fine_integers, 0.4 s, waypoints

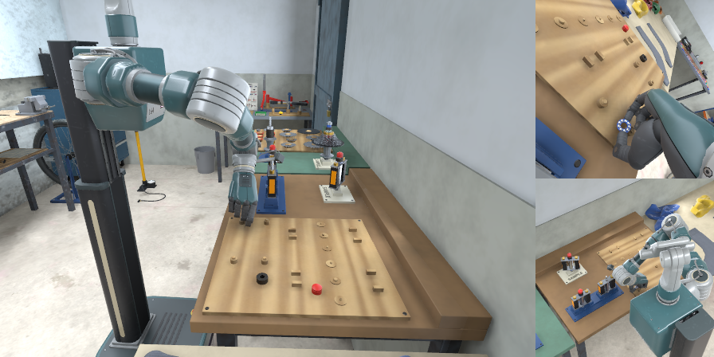R 391 -136 1, -12 -3 -99, 21 -98 0, 9, tips 18 29 106, 18 63 108, 6 44 65, -10 40 59, -21 40 53. Base. Camera 498 -869 440, -6 92 -38, 100 7 1
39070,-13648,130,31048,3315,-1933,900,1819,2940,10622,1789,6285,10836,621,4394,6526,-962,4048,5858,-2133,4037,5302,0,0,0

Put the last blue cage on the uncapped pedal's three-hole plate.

39999,-12583,6130,30700,5828,-1136,0,1780,3084,10499,1879,5755,10665,619,4390,6512,-1017,4184,5783,-2093,4021,5292,-2,0,2
